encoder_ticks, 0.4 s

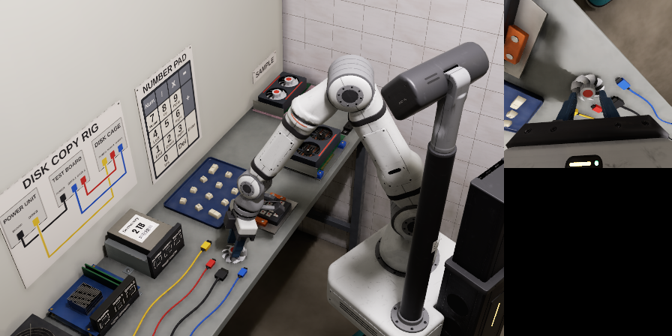R joints -43 21 129 25 15 -45, 376 329 33, 12 27 -96, -91 42 0, 42. Torso joints 417. Base. Camera -601 993 1328, 60 -46 -66, -63 -77 -4
1559,2282,3520,2331,2223,1535,42,417,0,0,2048

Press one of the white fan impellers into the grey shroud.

1559,2294,3522,2353,2211,1512,39,417,0,0,2048
